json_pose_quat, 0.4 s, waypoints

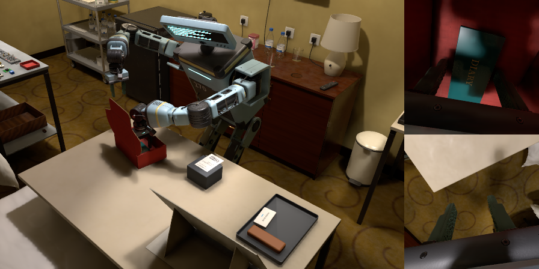R 456 -318 182, 1 0 -100, 100 -10 1, 50. L 525 -18 17, 0 0 -100, 100 -9 0, 74. Base. Camera 1335 1268 1109, -57 -60 -56, -74 67 3
{"right": {"position": [0.456, -0.318, 0.182], "rotation": [0.003, 0.741, 0.672, 0.002], "gripper": 0.050}, "left": {"position": [0.525, -0.018, 0.017], "rotation": [0.000, -0.737, -0.676, 0.003], "gripper": 0.074}, "base": [0.000, 0.000, 0.000]}

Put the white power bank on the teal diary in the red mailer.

{"right": {"position": [0.457, -0.318, 0.182]}, "left": {"position": [0.524, 0.019, 0.120], "rotation": [-0.002, -0.702, -0.712, 0.005]}}
